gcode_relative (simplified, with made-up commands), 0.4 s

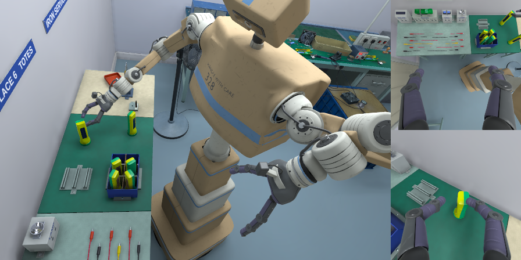R 485 -404 182, 80 6 -59, 8 -100 0, 41, tips 0 -29 146, 0 28 146. L 279 338 566, 42 -27 -87, -44 -90 7, 126, tips 0 75 146, 0 -74 147. Base. Camera 576 455 1076, -45 -50 -74, -84 51 17

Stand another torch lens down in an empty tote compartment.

T1 G91 G1 X6.2 Y-14.7 Z-1.1 A0.0 B0.0 C0.0 S40.9
T2 G91 G1 X-0.1 Y-0.1 Z0.1
